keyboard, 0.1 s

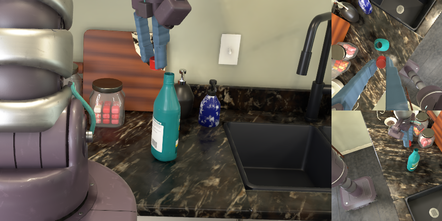R 5 342 1092, 10 99 10, 68 0 -74, 34. Camera 654, 3 40 92, 100 -6 0

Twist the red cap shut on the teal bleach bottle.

> d4 w6 q2 l1 x34
